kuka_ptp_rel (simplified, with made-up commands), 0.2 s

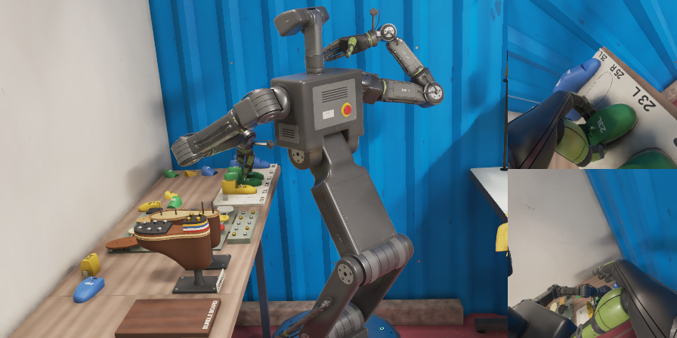R joints 131 118 -57 139 -21 71 -116, 129 -208 486, -11 91 -40, 98 15 8, 96, tips 15 -12 123, 21 106 124, 4 106 125, -13 107 122, -28 104 102. L joints 56 39 -85 123 24 -69 40, 406 61 27, 18 17 -97, -70 71 -1, 44, tips 15 -16 124, 24 -76 125, 7 -74 125, -10 -43 55, -22 -41 51. Torso joints 460. Base. Camera -1394 1292 694, 78 -55 -29, -60 -80 -9

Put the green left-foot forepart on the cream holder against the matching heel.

R: PTP_REL {A1 0.02, A2 0.05, A3 -0.02, A4 -0.02, A5 0.03, A6 0.05, A7 -0.04}
L: PTP_REL {A1 0.04, A2 -0.12, A3 0.02, A4 -0.10, A5 0.04, A6 -0.04, A7 -0.02}
L: GRIP(53.9)
L: SET_thumb({thumb_x 0.1, thumb_y 5.8, thumb_z 0.0})
L: SET_index({index_x 0.0, index_y -6.1, index_z 0.1})
L: SET_middle({middle_x 0.2, middle_y -6.1, middle_z 0.0})
